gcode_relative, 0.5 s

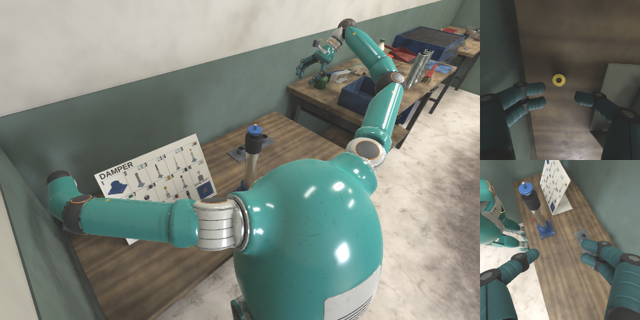R 494 -369 487, 5 64 -77, 100 -9 -1, 62, tips 0 -40 139, 12 39 140, -12 39 140. L 496 584 57, -1 -1 -100, 22 -97 1, 39, tips 0 29 129, 12 -27 131, -12 -27 131. Base. Camera -279 370 921, 65 -38 -66, -47 -88 5

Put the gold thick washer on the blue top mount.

T1 G91 G1 X0.0 Y0.0 Z0.0 A0.0 B0.0 C0.0 S61.7
T2 G91 G1 X-0.1 Y-0.5 Z-19.1 A0.0 B0.0 C0.0 S38.6
